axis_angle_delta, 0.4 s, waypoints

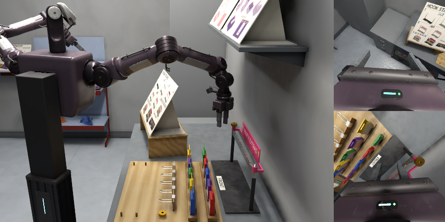R 287 -713 253, 0 0 -100, 92 -40 0, 43. L 586 220 511, 48 -50 -72, -72 -69 0, 110. Base. Camera -1169 -931 827, 89 30 -33, 32 -95 0

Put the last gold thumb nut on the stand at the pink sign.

right position: -2.0 1.2 -1.0; rotation: 0.03 0.03 -1.00 1.5
left position: 0.0 0.1 0.0; rotation: -0.68 -0.12 0.72 0.1
base: 0.0 0.0 0.0
